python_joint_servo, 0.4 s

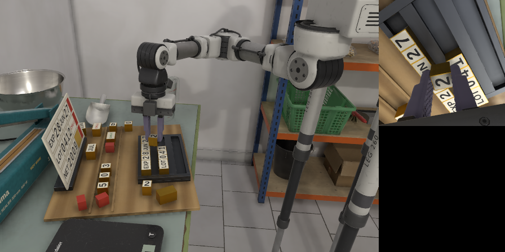R joints 71 86 -86 122 91 -92 -21, 646 -52 82, 1 8 -100, -95 30 1, 24. Torso joints 657. Base. Camera 669 707 521, -14 -87 -47, -99 14 3
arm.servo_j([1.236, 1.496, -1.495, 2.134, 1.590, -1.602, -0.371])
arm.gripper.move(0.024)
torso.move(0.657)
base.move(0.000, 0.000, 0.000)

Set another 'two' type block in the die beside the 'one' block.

arm.servo_j([1.318, 1.484, -1.498, 2.181, 1.602, -1.607, -0.701])
arm.gripper.move(0.014)
torso.move(0.656)
